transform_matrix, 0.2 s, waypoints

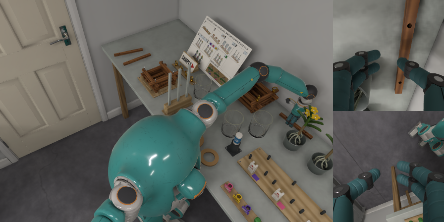R 305 -313 206, -1 -1 -100, -70 71 0, 25, tips 0 -22 146, 12 21 147, -12 20 146. L 356 709 51, 6 2 -100, 27 96 3, 26, tips 0 22 146, 12 -21 147, -12 -22 147. Base. Camera 318 -386 1178, -38 50 -78, 79 62 1
right matrix: -0.713 -0.701 -0.006 0.305 -0.701 0.713 -0.010 -0.313 0.011 -0.003 -1.000 0.206; gripper: 0.025; thumb: 0.000 -0.022 0.146; index: 0.012 0.021 0.147; middle: -0.012 0.020 0.146
left matrix: -0.962 0.268 0.060 0.356 0.269 0.963 0.020 0.709 -0.053 0.035 -0.998 0.051; gripper: 0.026; thumb: 0.000 0.022 0.146; index: 0.012 -0.021 0.147; middle: -0.012 -0.022 0.147
base: 0.000 0.000 0.000

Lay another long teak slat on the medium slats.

right thumb: 0.000 -0.021 0.146; middle: -0.012 0.021 0.146
left matrix: -0.962 0.268 0.061 0.356 0.269 0.963 0.020 0.709 -0.053 0.036 -0.998 0.052; gripper: 0.038; thumb: 0.000 0.038 0.146
